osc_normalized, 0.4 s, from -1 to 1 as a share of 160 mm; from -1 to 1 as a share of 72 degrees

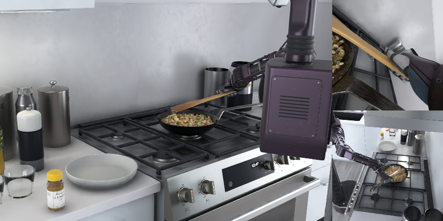R 351 -703 123, 4 -33 -94, 51 -81 30, 0, tips 55 80 67, 19 41 60, 4 41 57, -10 39 54, -24 40 54. Camera -8 1107 580, 32 -91 -26, -94 -34 2

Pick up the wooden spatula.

[-0.482, 0.174, 0.211, -0.077, 0.083, -0.069, 1.00, 0.000, 0.000, 0.000, -0.001, -0.005, -0.008, 0.000, 0.000, 0.000, 0.000, -0.001, -0.006, 0.000, 0.000, 0.000]
